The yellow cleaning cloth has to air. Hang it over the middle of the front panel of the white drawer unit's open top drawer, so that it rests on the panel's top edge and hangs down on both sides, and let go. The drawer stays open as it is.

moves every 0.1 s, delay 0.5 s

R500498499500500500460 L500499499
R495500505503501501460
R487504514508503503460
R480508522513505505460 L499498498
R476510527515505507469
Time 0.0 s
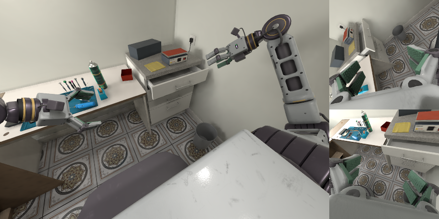C547 R563559390433567534570541558112e629584297 L435574323555561557536544418112e364587211

R475510529516506507500
R475510530517506507500
R474509530518506508500
R474509530518506508500
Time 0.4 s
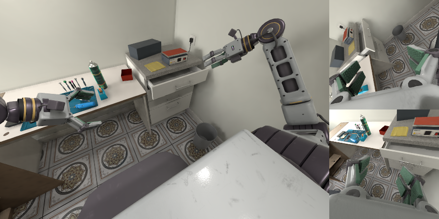C547 R560561394433562540571539559069e629585297 L435574323555561557536544418112e364587211

R475510530517507508500
R475510530517507508500
R475510530517507507500
R475509529517506507500
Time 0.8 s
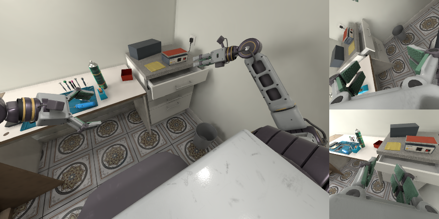C547 R550566407432545557572532561049e626590296 L435573323555561557536544418112e364587211

R476509528512505503500e484507519
R476510527505503498500e490492527
R477509526500501494500
R479510525498501493500
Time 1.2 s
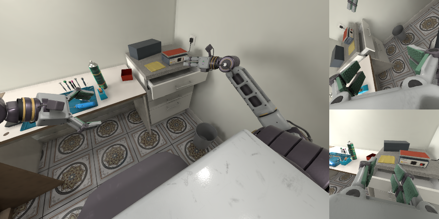C547 R539571421434522572575525561049e622596297 L435573323555561557536544418112e364587211

R479510525498501493500
R479510526497501492500
R478509527497502492500e464508528
R477510527497502492500e457512527
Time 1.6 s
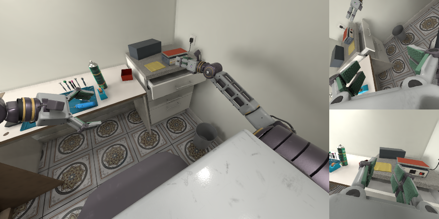C547 R529576433438512577578518560049e617597305 L435573323555561557536544418112e364587211

R475512528497501492500e457507528
R474512531497501491500
R474512530497501491500
R477509526498501492500
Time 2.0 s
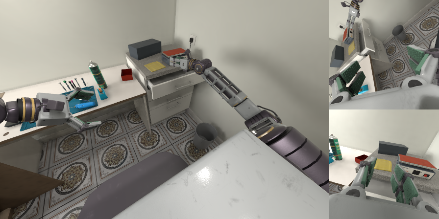C547 R520581445440521577580511559049e609595318 L435573323555561557536544418112e364587211

R482506520498501494500
R491502509
hold
hold
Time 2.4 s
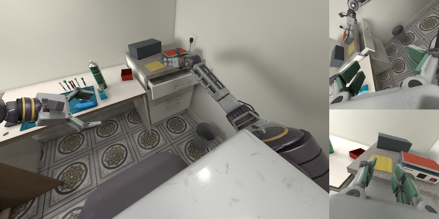C547 R509587458444532577582504557049e593597329 L435573323555561557536544418112e364587211

R500498499
hold
R497501502
R491507509 L500499499
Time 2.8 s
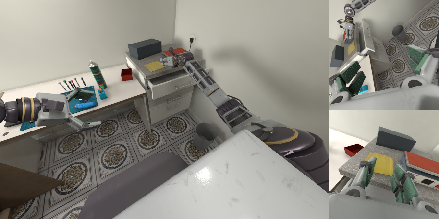C547 R503590465447537576582500557049e582594336 L435573322555561557536544418112e365587210

R485513517
R482517521
R482517520
R485515516
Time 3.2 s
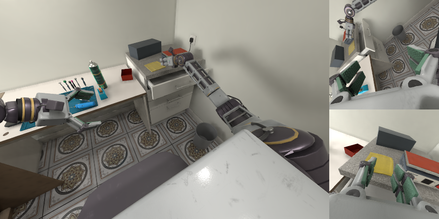C547 R503590465447537576582500557049e582594336 L435573322555561557536544418112e364587210

R489512512
R493510508
R495510506
R495510505
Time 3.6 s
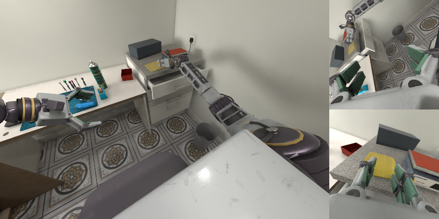C547 R497597473447537576582500557049e574593339 L435573323555561557536544418112e365587210

R496510504
R497510503
R497508502
R499506500
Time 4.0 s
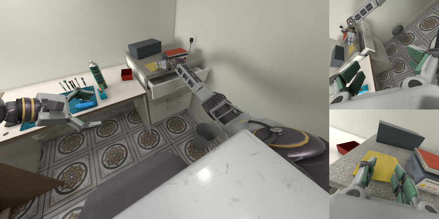C547 R493603478447537576582500557049e565591342 L435573322555561557536544418112e365587210

hold
hold
R500505499499500499490
R500505499499500499490
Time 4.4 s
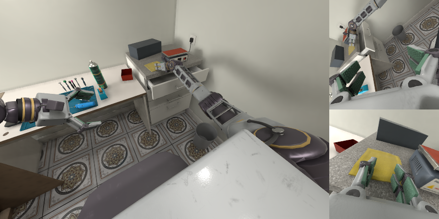C547 R491607481447536577582500557049e561590343 L435573322555561557536544418112e365587210

R501506499499500499490
R501506498499500499490
R501506498499500499490
R501506498499500499490
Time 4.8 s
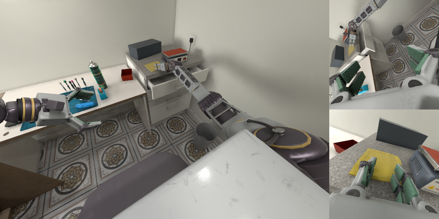C547 R490607481447536577582500557049e560590344 L435573323555561557536544418112e365587211

R501506499499500499490
R501506499499500499490
R501506498499500499490
R501505498499500499494
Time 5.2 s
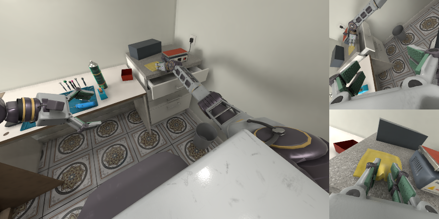C547 R490607481447536577582500557029e560590344 L435573323555561557536544418112e365587211

hold
hold
hold
R501505498
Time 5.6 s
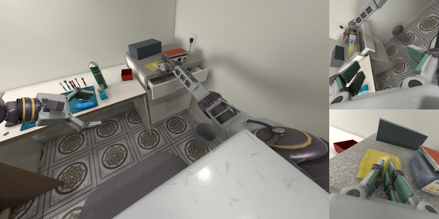C547 R490607481447536577582500557009e560590344 L435573323555561557536544418112e365587211

R501505498498500499490
hold
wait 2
R501503497
R502495495
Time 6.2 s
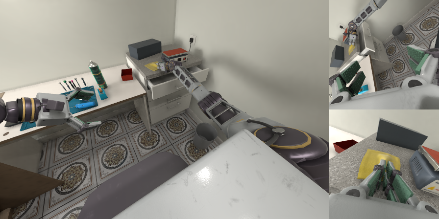C547 R490607481447536577582499557005e560590344 L435573323555561557536544418112e365587211

R504489492
R508486486500500500500
R510488483
R507493487
hold
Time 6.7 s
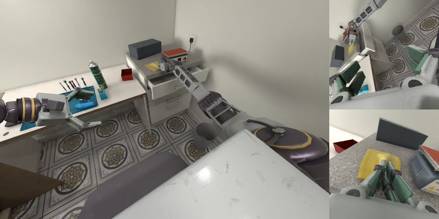C547 R490607481447536577582500557004e560590344 L435573323555561557536544418112e365587211

hold
hold
hold
R500496498
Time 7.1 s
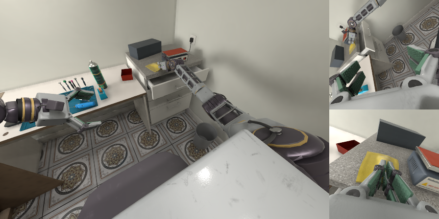C547 R493603476448537577583500556004e567592341 L435573322555561557536544418112e365587210

R501495497
hold
hold
hold
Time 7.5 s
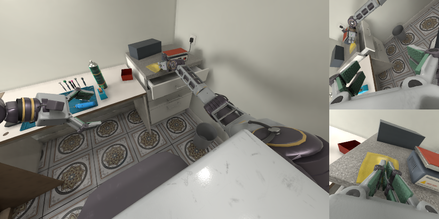C547 R493603475447537576582500557004e568593341 L435573322555561557536544418112e365587210

hold
R501498496
R507497487499501499500
R513497475497502498500
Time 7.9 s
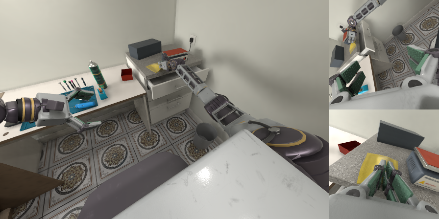C547 R494602475447537577582500557004e568593341 L435573322555561557536544418112e365587210

R519498465495502497500
R523498460494502496500e531510483
R524499459493503496500
R524499460493503496500
R524501462493503495500
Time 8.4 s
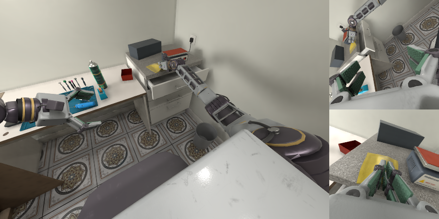C547 R495602473448538577583500556004e570594339 L435573322555561557536544418112e365587210

R524504466493503495500
R519513476495502497500
R515521487
R516524499
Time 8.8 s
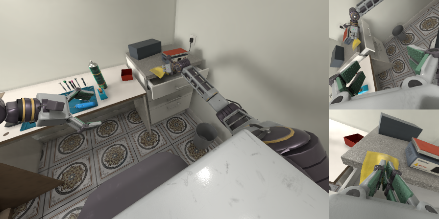C547 R503602458453546575585500553004e584599332 L435574322555561557536544418112e364587210

R520521507
R526512512
R532503516500501499500
R535498518
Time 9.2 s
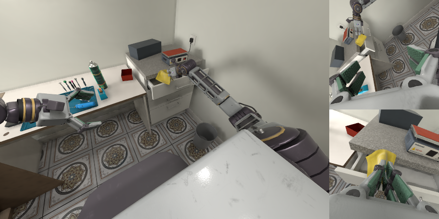C547 R513605444458555572587500550004e597598326 L435574323555561557536544418112e364587211

R535498518
R534498518
R534498518
R531498516
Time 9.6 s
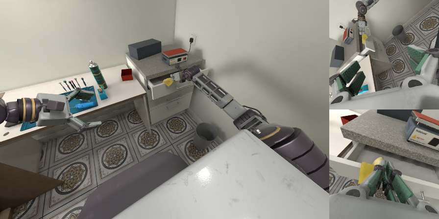C547 R521614446459556572587500550004e601598322 L435574323555561557536544418112e365587210

R527500512
R522506505
R517510499
R511513495
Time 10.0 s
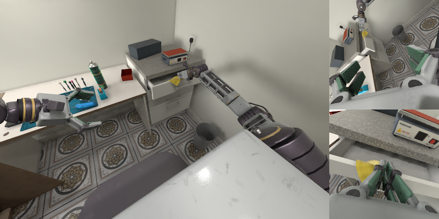C547 R536615455459556572587500549004e604594323 L435574323555561557536544418112e364587210

R507513493
R504508495
R501501497
R500498498500500500500
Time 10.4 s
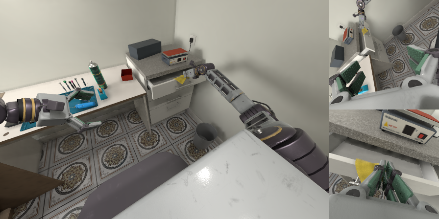C547 R547616460459556572587500549004e605591324 L435574323555561557536544418112e364587210

hold
R500498499
hold
hold
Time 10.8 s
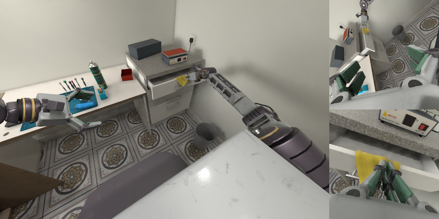C547 R551622459459556572587500549004e607592321 L435574323555561557536544418112e364587210

hold
R499498498500500500540
R499498498500500500540
R500498499500500500540
R500498499500500500535
hold
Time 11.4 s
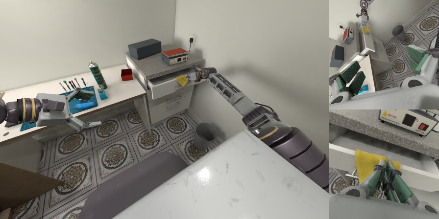C547 R551622459459556572587500549004e607592321 L435574323555561557536544418112e364587210

hold
R501497497
R505492490
R510485482
